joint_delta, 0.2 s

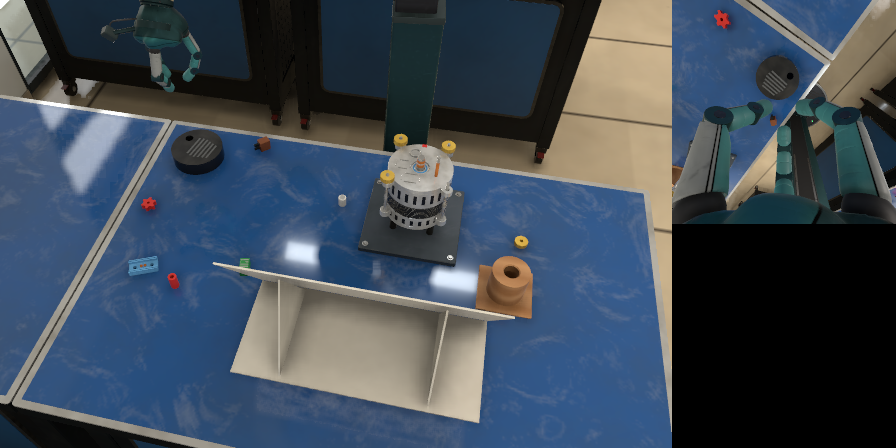R joints -40 12 109 26 -90 144, 357 295 210, 0 0 -100, -11 -99 0, 33, tips 0 -25 152, 22 12 152, -21 12 152. Torso joints 826. Base. Camera -69 1256 981, 7 -62 -78, -100 -10 -1

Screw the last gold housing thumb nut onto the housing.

Rt500500500i500500500m501500500 B443500500
